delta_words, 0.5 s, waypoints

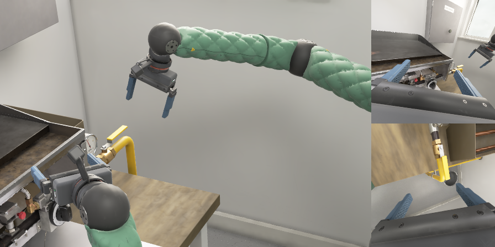R -147 750 1586, -30 95 9, -85 -31 43, 110. L -283 646 1087, -51 7 86, 86 9 51, 110. Camera 1834, -2 46 89, 100 5 0

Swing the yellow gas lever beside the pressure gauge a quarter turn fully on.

R right 22 up 8 near 8 tipright 1 L near 1 tipaway 0
